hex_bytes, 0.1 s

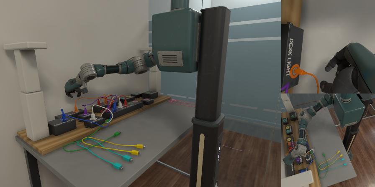R -394 246 986, -12 74 67, -98 0 -17, 10, tips 12 29 124, 15 66 125, 6 44 66, -10 41 60, -22 40 55. Base. Camera 402, 0 23 97, 100 1 0

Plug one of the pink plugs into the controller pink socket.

7D07557EC8518B5894E228008008008008008008008008007FC80A815800800800800800800
